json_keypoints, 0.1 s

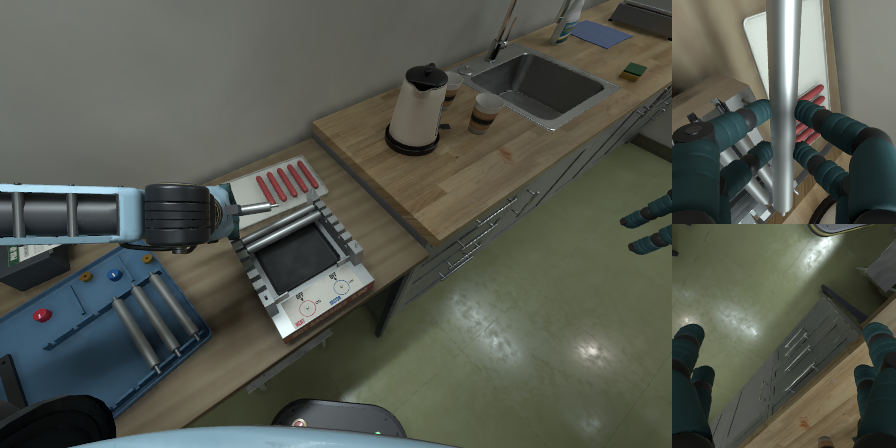R 328 -387 1071, 0 0 -100, 21 98 0, 112, tips 19 -66 131, 19 66 131, -19 66 131, -19 -66 131. L 449 247 908, 60 20 -77, 74 22 63, 12, tips 19 13 130, 19 -15 131, -19 -15 130, -19 14 130. Base. Camera 125 6 1345, 58 5 -81, 8 -100 0
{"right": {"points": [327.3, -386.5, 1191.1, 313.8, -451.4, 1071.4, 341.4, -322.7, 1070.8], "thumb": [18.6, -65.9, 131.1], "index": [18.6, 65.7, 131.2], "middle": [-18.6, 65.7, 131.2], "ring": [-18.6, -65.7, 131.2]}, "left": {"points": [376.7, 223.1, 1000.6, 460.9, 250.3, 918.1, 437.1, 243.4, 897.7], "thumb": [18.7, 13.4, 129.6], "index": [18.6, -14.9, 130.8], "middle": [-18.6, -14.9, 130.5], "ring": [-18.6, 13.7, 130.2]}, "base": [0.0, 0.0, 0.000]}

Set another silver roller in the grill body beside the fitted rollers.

{"right": {"points": [327.3, -387.0, 1191.0, 313.8, -451.6, 1071.2, 341.3, -322.8, 1070.9]}, "left": {"points": [376.3, 150.5, 970.5, 457.5, 192.3, 892.0, 444.8, 185.8, 878.0], "thumb": [18.7, -14.6, 113.6], "index": [18.6, 28.1, 96.8], "middle": [-18.6, 27.1, 97.5], "ring": [-18.6, -27.9, 98.1]}, "base": [-0.2, 0.0, 0.000]}
